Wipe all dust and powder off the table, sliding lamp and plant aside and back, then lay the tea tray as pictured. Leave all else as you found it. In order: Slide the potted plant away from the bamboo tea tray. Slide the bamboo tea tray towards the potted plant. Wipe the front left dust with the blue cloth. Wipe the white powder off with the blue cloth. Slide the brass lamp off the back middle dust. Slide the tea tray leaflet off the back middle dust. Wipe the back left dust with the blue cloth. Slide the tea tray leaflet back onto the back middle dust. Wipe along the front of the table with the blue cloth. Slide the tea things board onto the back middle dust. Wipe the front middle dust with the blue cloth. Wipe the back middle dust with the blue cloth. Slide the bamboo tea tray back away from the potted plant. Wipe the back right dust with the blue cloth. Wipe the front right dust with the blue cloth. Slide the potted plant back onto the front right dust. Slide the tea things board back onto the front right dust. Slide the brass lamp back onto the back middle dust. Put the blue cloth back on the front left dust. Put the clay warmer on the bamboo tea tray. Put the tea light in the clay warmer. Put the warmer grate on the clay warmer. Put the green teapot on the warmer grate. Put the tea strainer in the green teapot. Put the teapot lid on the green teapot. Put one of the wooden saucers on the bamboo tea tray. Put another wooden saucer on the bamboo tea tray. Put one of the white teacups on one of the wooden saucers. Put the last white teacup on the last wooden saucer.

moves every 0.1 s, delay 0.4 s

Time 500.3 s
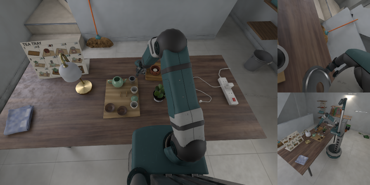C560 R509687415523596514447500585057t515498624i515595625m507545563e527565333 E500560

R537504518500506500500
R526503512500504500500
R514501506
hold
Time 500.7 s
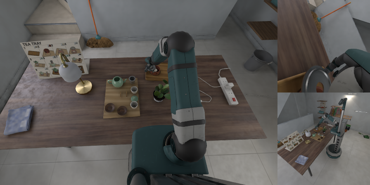C560 R529690425524596511459500591057t515498624i515595625m507545563e536571338 E500560

R501499500501500500500
hold
hold
R501508500
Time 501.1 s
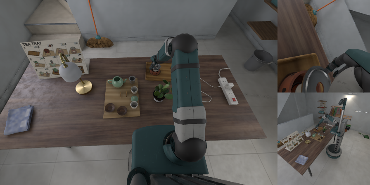C560 R536691428525596510462500593057t515498624i515595625m507545563e539573339 E500560

R501516500
R501518500
R501514499
R500510499500500500500
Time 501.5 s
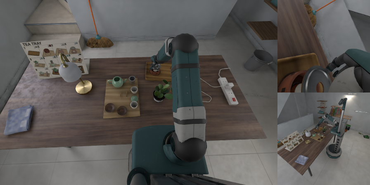C560 R536692428525596511462499593057t515498624i515595625m507545563e540574340 E500560

R500508500t500507501i500493501
R500505501t500502500i500498500
Rt500499500i500501500
Rt500497500i500503500
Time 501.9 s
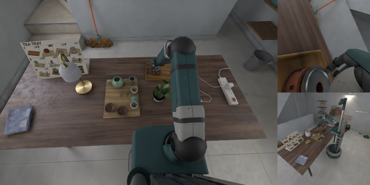C560 R536698428525596510462500593057t515498624i515595625m507545563e540578342 E500560

Rt500496500i500505500
Rt500493499i500508499m500499505
Rt500495499m500499506
Rm500500506
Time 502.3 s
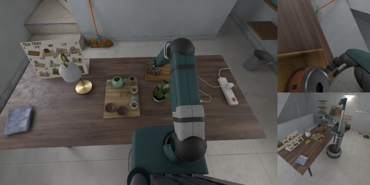C560 R536700428525596510462500593061t515495624i515597625m507545563e540579342 E500560

Rm500500506
Rm500499505
hold
Rm500500502
hold
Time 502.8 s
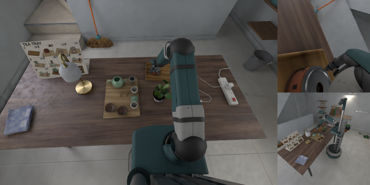C560 R536700428525596510462500593070t515489623i515604624m507544569e540579342 E500560

hold
R498490498
R493481496
R480482491499499502500
R467490485499498503500
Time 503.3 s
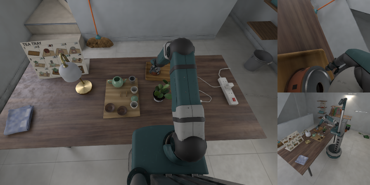C560 R536700428525596510462500593070t515489623i515604624m507544574e540579342 E500560

R456493481499498504500
R450492478498497505500
R448493476498497505500
R448493477498497505500
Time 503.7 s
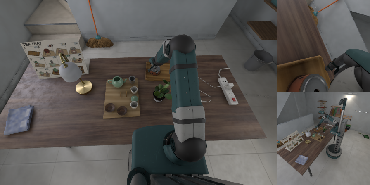C560 R528693424522597510461499592070t515489623i515604624m507544574e536573339 E500560

R448493477498497505500
R447493477497496505500
R447493476497496505500
R447493476497496505500
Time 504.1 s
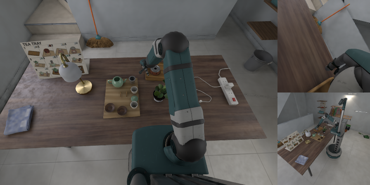C560 R507690415515598509457498590070t515489623i515604624m507544574e527568335 E500560

R447493476497496504500
R448493477497496504500
R447492477497497504500
R450493478497497504500
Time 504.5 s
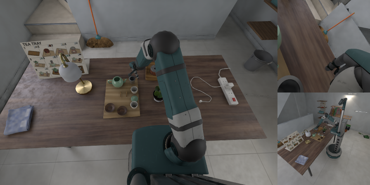C560 R486687405508600506452499588070t515489623i515604624m507544574e517564329 E500560

R460495482497497503500
R472496487498498502500
R485498493
R494499497500500501500
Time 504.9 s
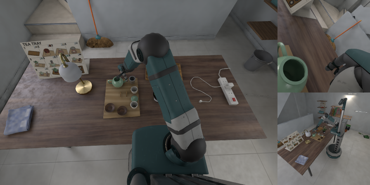C560 R464684396502600502448500585070t515489623i515604624m507544574e509563324 E500560

hold
hold
hold
Ri501500500m499500504
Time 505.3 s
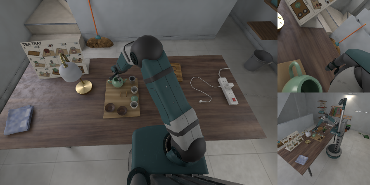C560 R457683392500600500446500584070t515489623i515604624m507544574e506563323 E500560

Ri503500500m499501520
Rt500499500i505501500m498522542
Ri505503499m498555544
Rt500499500m499553528
Rm500536508
Rm500518500
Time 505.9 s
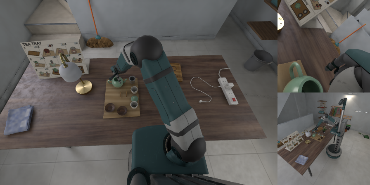C560 R457683392500600500446500584068t515489623i517602625m506543588e506563322 E500560

hold
R500501500
R500509500
R499518499
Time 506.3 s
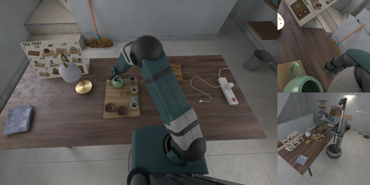C560 R457683392500600500446500584096t515488623i521601626m504599626e506563322 E500560

R499521499
R500520500
R500519500
R500519500
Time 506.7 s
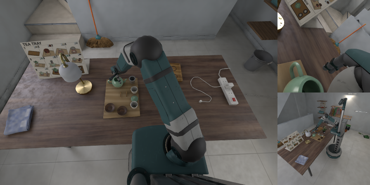C560 R457686392500600500446500584096t515488623i521601626m504606625e505566324 E500560

R500517500
R500515500
R501509499
Ri500505498
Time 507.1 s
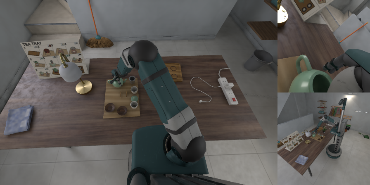C560 R456695392500600500446500584096t515488623i521601626m504606625e503571327 E500560

Ri500505498
R500501500t500505501i500502499m500494500
Rt500512502m500488500
Rt500514501m500488500
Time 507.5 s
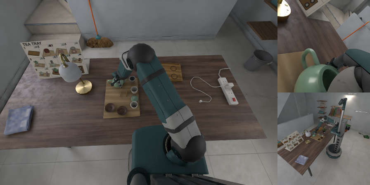C560 R456700392500600500446500584096t515488623i521602625m504606625e502574328 E500560

Rt500505501i500501500m500501500
Rt500509502i500494502m500501500
Rt500519503i499486503m500497500
Rt501527502i499482503m500492500
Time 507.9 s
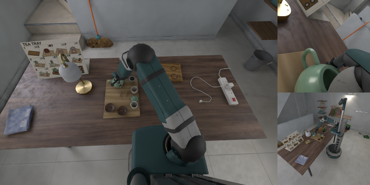C560 R456700392500600500446500584090t515494624i521602625m504598625e502574328 E500560

hold
Rt501528500i499484502m500492500
hold
R500500500
